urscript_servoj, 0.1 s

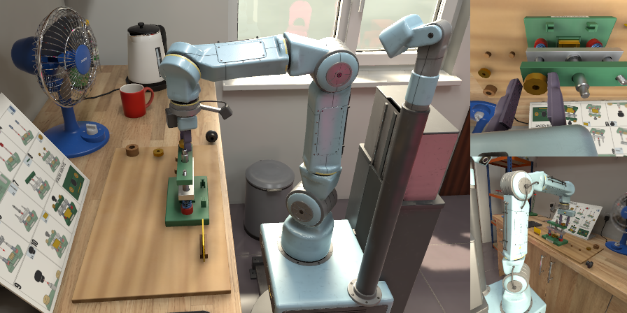R joints 40 -5 44 99 -28 103 -41, 395 51 154, 0 0 -100, -22 98 0, 37. Torso joints 327. Base. Camera 358 889 664, -8 -84 -54, -100 8 1
servoj([0.6925, -0.0910, 0.7665, 1.7216, -0.4918, 1.7890, -0.7141])
rq_move(124)
set_torso([0.327])
set_base([0.000, 0.000, 0.0000])

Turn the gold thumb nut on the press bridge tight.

servoj([0.6442, -0.1056, 0.7092, 1.7365, -0.4904, 1.7875, -1.1231])
